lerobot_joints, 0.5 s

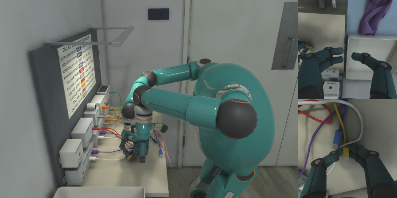R joints 98 16 -83 76 85 -78 -77, 447 102 19, 2 2 -100, -93 38 -1, 12, tips 0 -19 146, 12 11 147, -12 11 148. L joints 94 99 -73 125 103 -83 -42, 377 335 182, 4 1 -100, 0 100 1, 17, tips 0 18 129, 12 -17 130, -12 -17 130. Torso joints 461. Base. Camera 339 1010 682, 2 -93 -38, -100 -2 -1
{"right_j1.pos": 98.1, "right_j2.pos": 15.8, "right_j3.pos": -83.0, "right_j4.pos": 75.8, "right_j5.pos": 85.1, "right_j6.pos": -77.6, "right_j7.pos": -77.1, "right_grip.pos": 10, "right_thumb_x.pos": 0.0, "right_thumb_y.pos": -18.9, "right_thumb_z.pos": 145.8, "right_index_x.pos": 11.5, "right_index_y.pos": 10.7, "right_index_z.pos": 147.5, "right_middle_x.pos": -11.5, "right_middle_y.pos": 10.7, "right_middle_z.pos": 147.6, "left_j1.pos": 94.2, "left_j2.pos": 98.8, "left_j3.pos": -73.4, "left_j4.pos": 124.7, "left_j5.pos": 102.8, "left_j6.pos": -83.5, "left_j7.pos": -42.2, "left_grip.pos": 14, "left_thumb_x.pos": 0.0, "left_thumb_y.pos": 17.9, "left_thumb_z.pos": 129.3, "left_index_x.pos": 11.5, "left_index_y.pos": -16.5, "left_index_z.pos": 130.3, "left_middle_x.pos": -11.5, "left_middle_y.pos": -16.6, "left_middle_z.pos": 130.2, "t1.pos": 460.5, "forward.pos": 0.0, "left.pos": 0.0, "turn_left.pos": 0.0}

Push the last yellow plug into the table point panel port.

{"right_j1.pos": 97.8, "right_j2.pos": 15.7, "right_j3.pos": -83.0, "right_j4.pos": 75.6, "right_j5.pos": 85.3, "right_j6.pos": -77.4, "right_j7.pos": -77.5, "right_grip.pos": 0, "right_thumb_x.pos": 0.0, "right_thumb_y.pos": 19.6, "right_thumb_z.pos": 123.5, "right_index_x.pos": 11.5, "right_index_y.pos": -16.0, "right_index_z.pos": 131.6, "right_middle_x.pos": -11.5, "right_middle_y.pos": -16.2, "right_middle_z.pos": 131.5, "left_j1.pos": 94.2, "left_j2.pos": 98.8, "left_j3.pos": -73.4, "left_j4.pos": 124.7, "left_j5.pos": 102.8, "left_j6.pos": -83.5, "left_j7.pos": -42.2, "left_grip.pos": 14, "left_thumb_x.pos": 0.0, "left_thumb_y.pos": 17.2, "left_thumb_z.pos": 128.6, "left_index_x.pos": 11.5, "left_index_y.pos": -16.8, "left_index_z.pos": 130.4, "left_middle_x.pos": -11.5, "left_middle_y.pos": -16.8, "left_middle_z.pos": 130.3, "t1.pos": 460.3, "forward.pos": 0.1, "left.pos": 0.0, "turn_left.pos": 0.0}
